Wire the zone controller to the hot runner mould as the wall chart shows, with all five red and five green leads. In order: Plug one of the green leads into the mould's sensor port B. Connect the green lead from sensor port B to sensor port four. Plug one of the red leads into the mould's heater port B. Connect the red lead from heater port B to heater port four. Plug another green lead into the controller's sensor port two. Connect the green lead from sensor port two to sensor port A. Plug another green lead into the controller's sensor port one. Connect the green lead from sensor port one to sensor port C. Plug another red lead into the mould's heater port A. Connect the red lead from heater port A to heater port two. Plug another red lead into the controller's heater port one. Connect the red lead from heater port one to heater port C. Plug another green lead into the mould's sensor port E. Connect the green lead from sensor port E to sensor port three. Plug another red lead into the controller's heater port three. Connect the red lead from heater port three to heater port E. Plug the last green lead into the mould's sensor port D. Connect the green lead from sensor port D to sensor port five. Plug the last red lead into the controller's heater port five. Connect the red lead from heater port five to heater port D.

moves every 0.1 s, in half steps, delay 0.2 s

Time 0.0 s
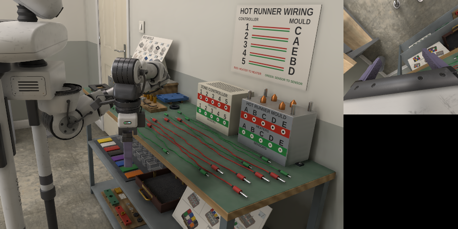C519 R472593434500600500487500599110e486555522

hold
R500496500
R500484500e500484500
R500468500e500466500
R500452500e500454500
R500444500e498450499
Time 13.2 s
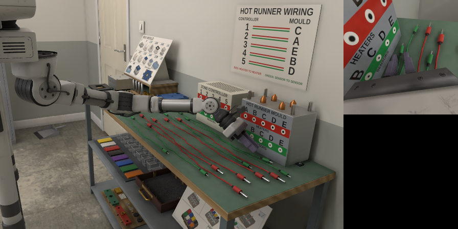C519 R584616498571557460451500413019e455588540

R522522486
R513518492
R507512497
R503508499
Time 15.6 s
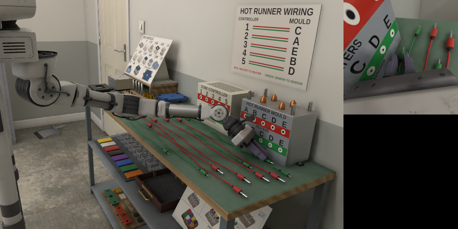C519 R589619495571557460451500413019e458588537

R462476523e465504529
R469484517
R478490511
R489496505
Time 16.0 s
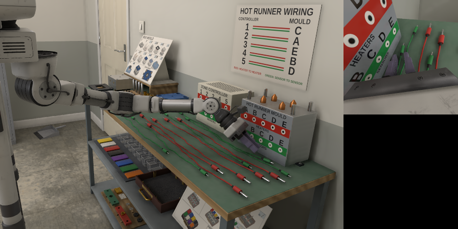C519 R581614500571557460451500413019e451588543

hold
hold
R500500500
hold
hold
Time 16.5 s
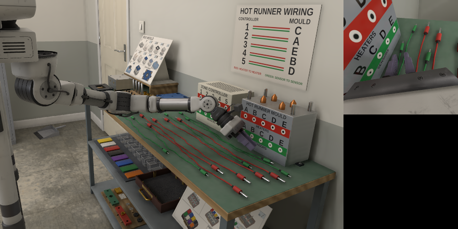C519 R580614501571557460451500413019e450589544

R509502494
R519508486501502498500
R532514478503504499500
R539520476504504498500
R539522476504502498500
R534524480503502499500
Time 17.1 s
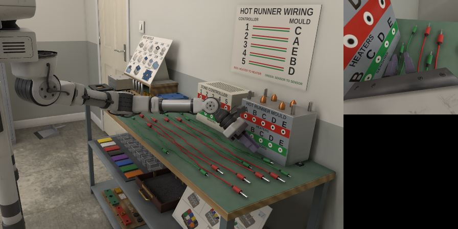C519 R585616497571558459449501414019e455588539

R525520485
R516518491501500498500
R505514496
R502510497
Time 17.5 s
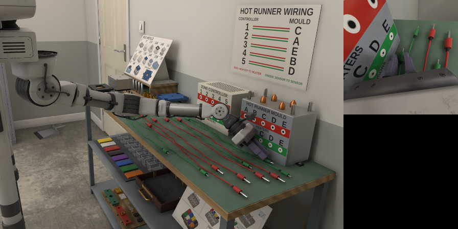C519 R591620494571558459448503415019e460588534

hold
hold
R500506500500500500481
hold
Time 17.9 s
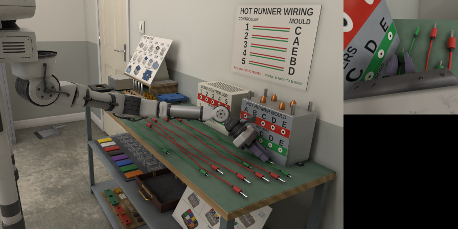C519 R591621493571557459448504415019e460589533

hold
hold
hold
hold
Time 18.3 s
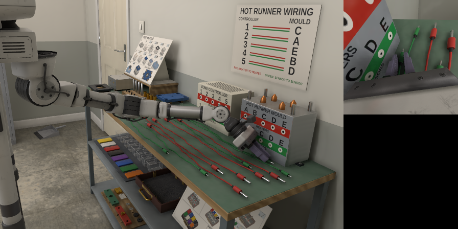C519 R591621493572557459448504415011e460589533

hold
hold
R500506500502500501510
R500506500502500501508
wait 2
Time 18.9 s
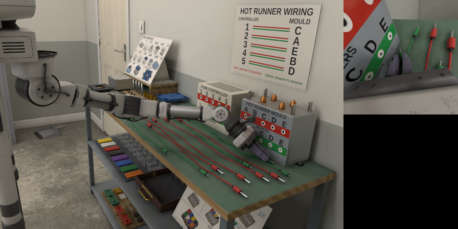C519 R591621493571557459448504415011e460589533

hold
hold
hold
hold
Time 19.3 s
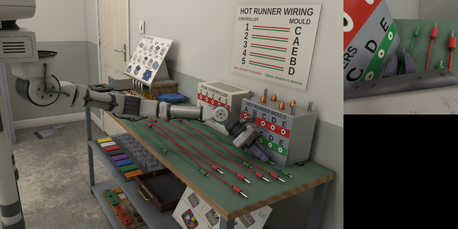C519 R592621493572557459448504415021e460589533

hold
hold
hold
hold
R497498501
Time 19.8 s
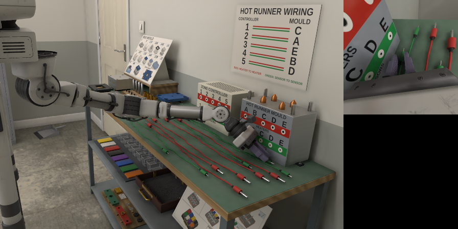C519 R591621493571557459448504415019e460589533

R493490503
R480478511
R469470520
R461470524
R462476523
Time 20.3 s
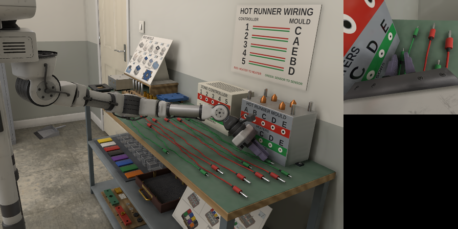C519 R589618495571557459448504415019e457588537

R469484517
R479490512
R489496505
hold
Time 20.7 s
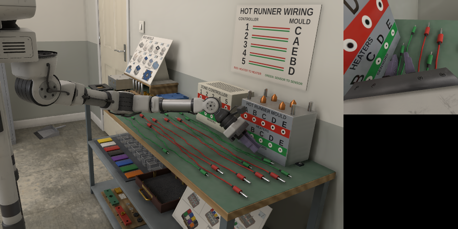C519 R582614499571557460448504415019e451588543

hold
hold
hold
R508504496
R517508490
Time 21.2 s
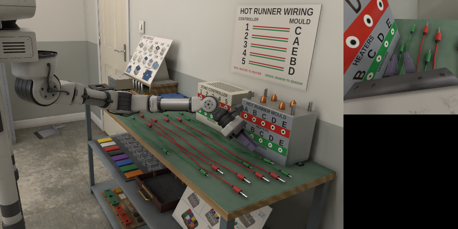C519 R581614499571557459448504415019e451588543

R530514482
R535520478500502500500
R535524478
R530524482
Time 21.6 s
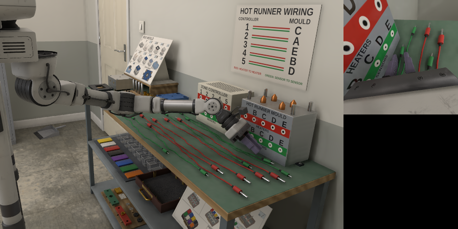C519 R586616496571557459447504415019e456588539

R521520488
R512518494
R507514497
R503510499
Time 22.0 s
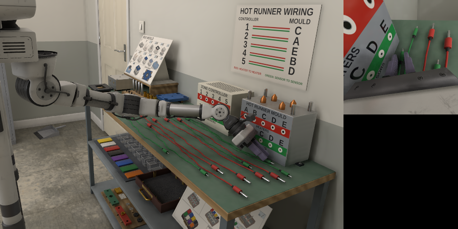C519 R591621493571557459447504415019e460589534

hold
hold
R501506498500500500481
hold
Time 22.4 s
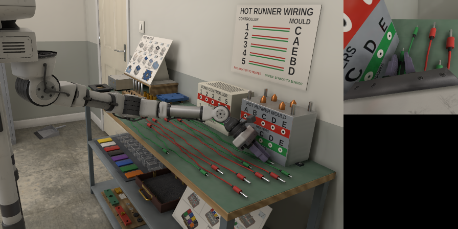C519 R591621493571557458447504415019e460589533

hold
hold
hold
hold
hold
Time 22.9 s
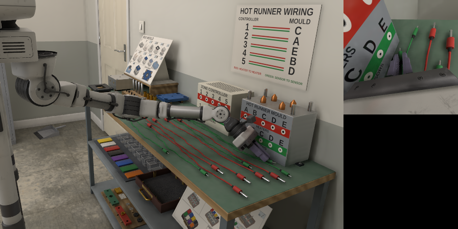C519 R591621493571557458447504415011e460589533

hold
R498496499
R496484499501498503500
R487468498501494503500
R475456497500488500500
R457452495498480499500
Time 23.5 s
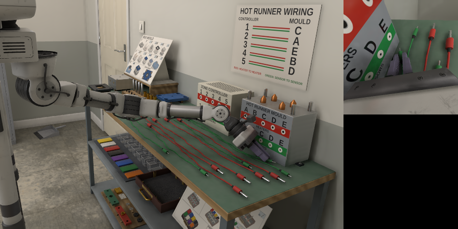C519 R591619493571558459448503415010e460587535

R441458493500472500500e455496544
R433468495500466500500
R430476495497464501500
R434482500497462501500
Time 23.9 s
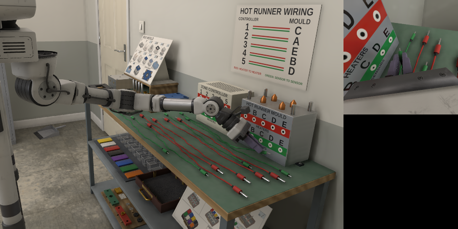C519 R581610492577557471462504407010e451586544

R441486505499460502500
R450490512500460500500
R459496518500460500500
R472500527498460499500
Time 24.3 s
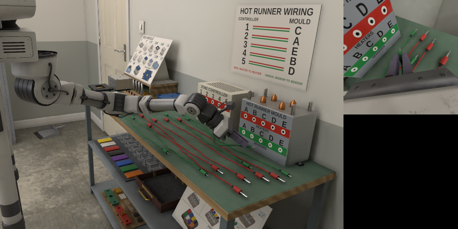C519 R567607492581557492488502401010e445592546

R482500534497460501500
R496504541499460502500
R507506546500462500500e522496486
R521508554500462500500e528470495
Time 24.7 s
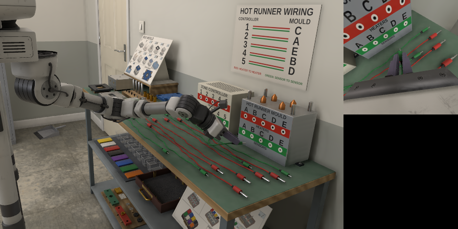C519 R562606498581557514516501401010e445596543

R529508559500464500500e533448501
R538508558500470500500e537432503
R540510552500478500500e533436501
R534506536500488500500e527452497
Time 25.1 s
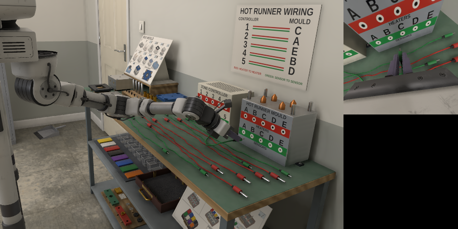C519 R567608509574558534542500409010e452587543

R524504522500494500500e514470497
R513502509e509484497
hold
hold
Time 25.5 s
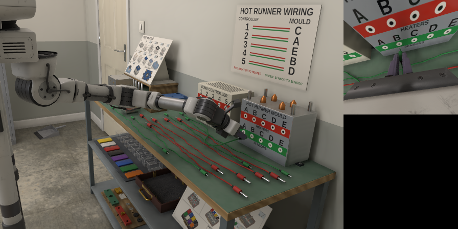C519 R573609516571558540549500413010e456579542

hold
hold
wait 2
R506500502500498500500e508492496
R511502505500496500500e511484495
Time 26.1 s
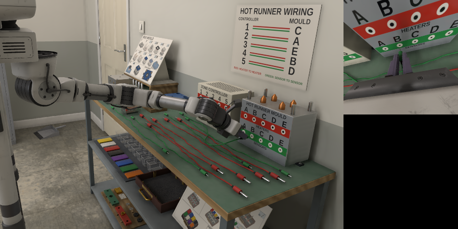C519 R574610516571558540549500413010e456579542

R514500507500496500500e513476495
R514500507e509478497
R513500506e508488496
R513500509e509494494
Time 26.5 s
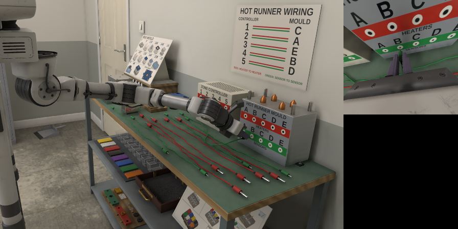C519 R576610517570558542551500414010e458576541

R515498510
R518498513
R516498511
R518500513
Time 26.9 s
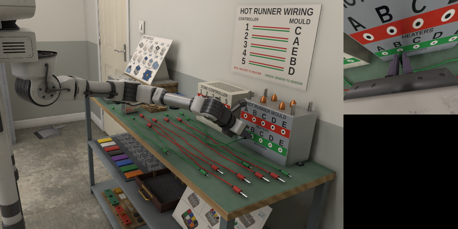C519 R578610518570559541551500414011e459575540

R518500513
R509500508
R502500504
R497500501
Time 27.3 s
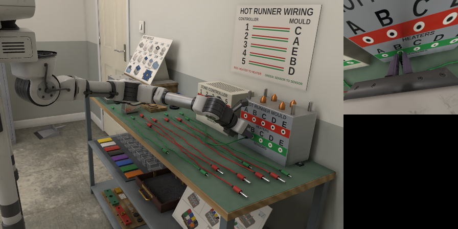C519 R579610519569559541551500414011e460574540

R496500499
hold
hold
hold
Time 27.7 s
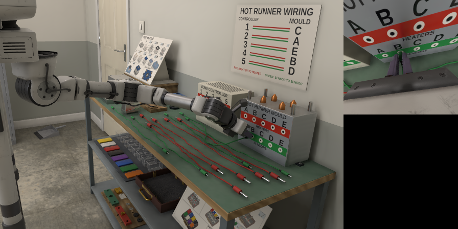C519 R579610519571557541551500414011e459575540

hold
R496500499499498502516
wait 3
R497500498500500500500
hold
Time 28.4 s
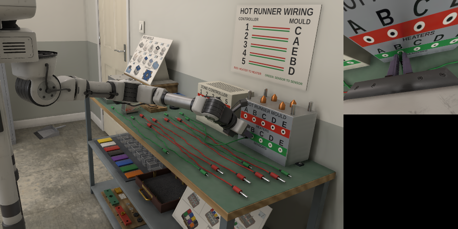C519 R579610519570558542551500414023e459575540

hold
hold
R496490499
R488478496500498500500
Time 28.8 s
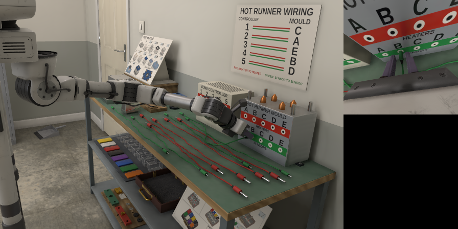C519 R579610519570558542551500414027e459575540

R471462497499494502500
R451456500499488502500
R430456517499480502500
R414466536498472503500
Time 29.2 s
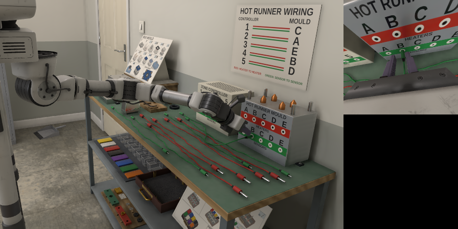C519 R573603518568558544555500416027e457572543

R410476557497468505500e462468537
R412484571497466505500e458456539
R417490581497466505500e454460539
R421496586497468505500e451462536
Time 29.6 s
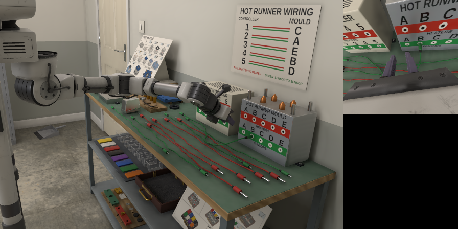C519 R555598528556561556571500429027e450567550

R426500590495468504500e450466534
R429500592495468504500e450462531
R433502593495468504500
R436500596496468502500
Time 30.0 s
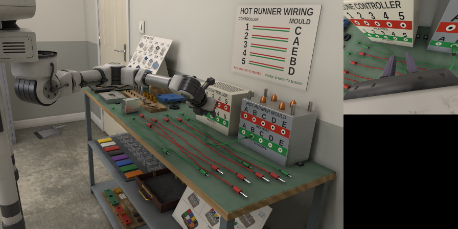C519 R540597546541564565585500447027e439560557

R438506596496470502500
R442506598496470502500e455486520
R444508598496470502500
R448508600496472502500
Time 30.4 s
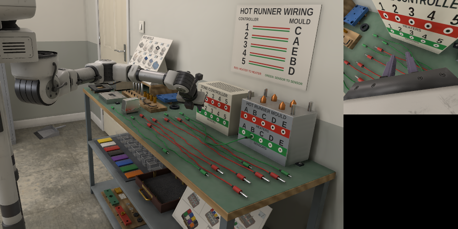C519 R527598566525567570594500466027e429558562

R455518600496474502500
R463522603496474502500
R474530601497478501500
R484534596497480501500
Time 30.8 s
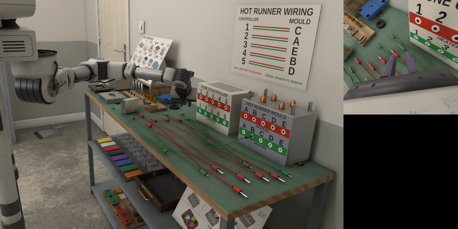C519 R518601588510569571599500485027e423559564

R496538583498486499500
R506538565498492499500
R510530546500496500500
R511520527500498500500
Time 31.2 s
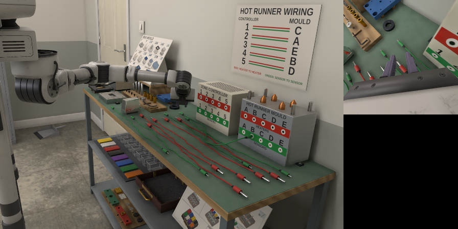C519 R516609605502571571600500497027e424562563

R508510513
hold
hold
hold
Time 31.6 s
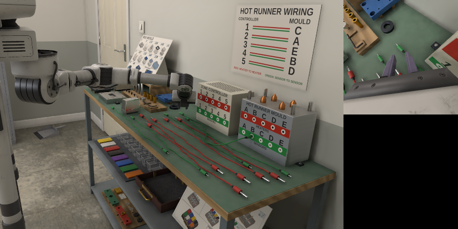C519 R518612609502571571600500498027e426564563

hold
R500508507500496500500
R499516519500492500500
R499528533500488500500
R499534543500486500500
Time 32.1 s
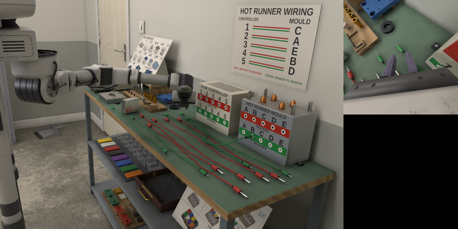C519 R518613611500571571600500500027e428565562

R498538542500488500500
R499536533502492501500
R498528523502494501500
R501520513
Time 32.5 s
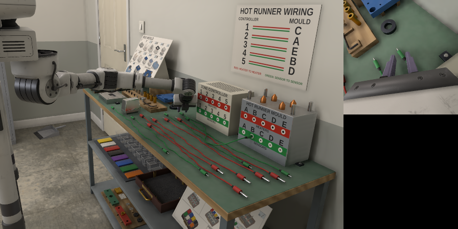C519 R517621619493571570600500509027e433568559

R498514506
R499508502
R500504500
hold
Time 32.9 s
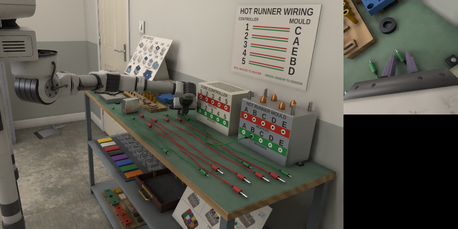C519 R517624621492571570599500510027e435570559

R500502500500500500473
hold
hold
hold
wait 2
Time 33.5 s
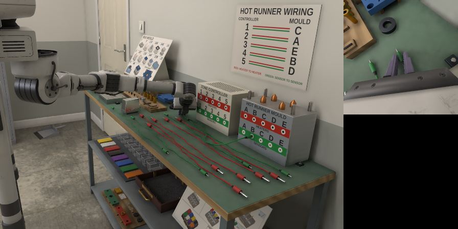C519 R518624621493570571599500510011e435570559

hold
hold
R498494499
R496482495498502499500
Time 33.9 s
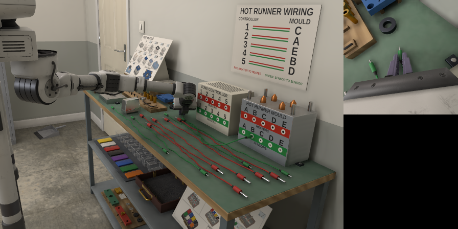C519 R517624621493570571599500510011e435570559

R490468486498506499500
R481460472500508500500
R468458451500514500500
R459460433500520500500
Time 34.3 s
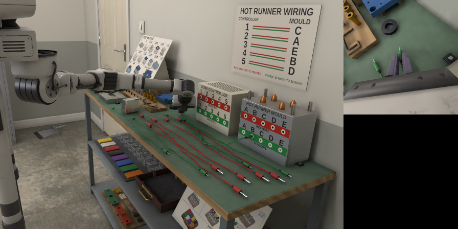C519 R515618618495571571600500507011e429567561

R451466420499524502500
R449472411499528502500
R451480405497530501500
R455486403497530501500
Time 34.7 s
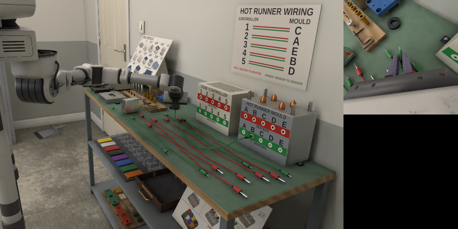C519 R506611602508570571599500489011e411563567

R463488402499532502500
R473490401499534502500
R488494404500536500500
R505496411500538500500
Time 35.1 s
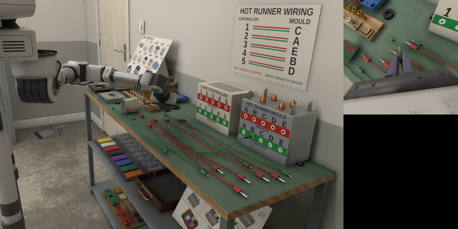C519 R498608582523570567594500467011e397561568

R529500423499540502500
R550500435499540502500
R574504449498538499500
R592504462498538499500e550498498
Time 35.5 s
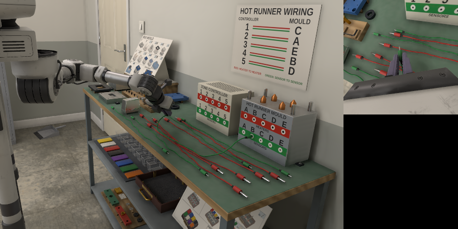C519 R503607566540571558582501442011e396561568

R605506475500536500500e564496496
R610506486500534500500e565498494
R613508495500530500500
R608508502498526499500
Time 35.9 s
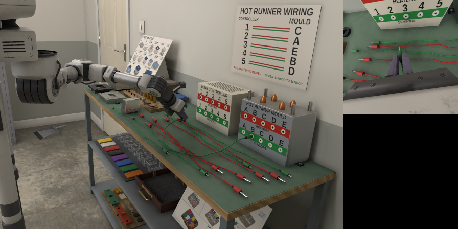C519 R523608560554571546565501424011e408561567

R595506507499520497500
R577506512501514498500
R554506513
R534504511500504500500
